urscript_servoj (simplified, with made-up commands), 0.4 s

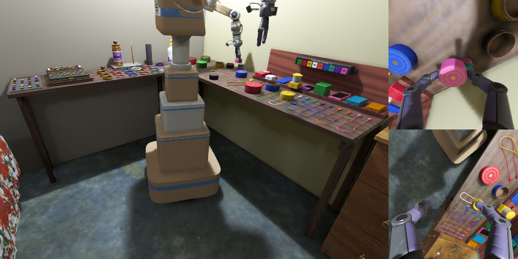R joints 123 56 -111 129 -83 17 110, 308 -339 1033, 0 0 -100, 64 77 0, 89, tips 0 -53 146, 0 53 146. L joints 76 32 -97 63 -60 -8 19, 508 313 825, 20 -4 -98, 19 98 0, 52, tips 0 34 146, 0 -34 146. Torso joints 547. Base. Camera -213 -1254 1142, 21 85 -49, 97 -22 3
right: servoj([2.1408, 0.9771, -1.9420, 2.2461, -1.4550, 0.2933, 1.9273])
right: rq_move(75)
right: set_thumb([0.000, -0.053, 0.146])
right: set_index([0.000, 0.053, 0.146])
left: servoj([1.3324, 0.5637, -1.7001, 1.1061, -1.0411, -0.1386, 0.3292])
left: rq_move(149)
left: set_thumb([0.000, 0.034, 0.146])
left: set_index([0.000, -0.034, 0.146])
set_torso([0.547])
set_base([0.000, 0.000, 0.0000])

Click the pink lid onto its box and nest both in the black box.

right: servoj([2.1414, 0.9779, -1.9417, 2.2475, -1.4553, 0.2940, 1.9280])
right: rq_move(74)
left: servoj([1.3457, 0.4245, -1.7603, 0.7099, -1.0067, 0.0409, 0.1386])
left: rq_move(180)
left: set_thumb([0.000, 0.032, 0.146])
left: set_index([0.000, -0.030, 0.146])
set_base([0.000, 0.000, -0.0004])
